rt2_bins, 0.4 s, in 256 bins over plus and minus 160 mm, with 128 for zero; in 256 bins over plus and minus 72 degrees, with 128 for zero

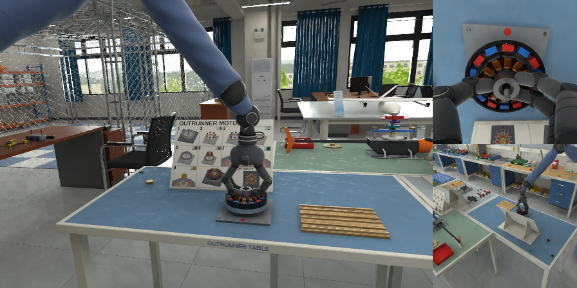R 41 -1058 52, 4 1 -100, 59 81 3, 29, tips 0 -27 159, 15 24 160, -15 25 160. Base. Camera -763 -633 441, 90 -36 -23, -38 -92 -4

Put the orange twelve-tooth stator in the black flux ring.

0 128 128 128 128 128 128 201 128 116 133 128 139 133 128 138 132 128 128 128
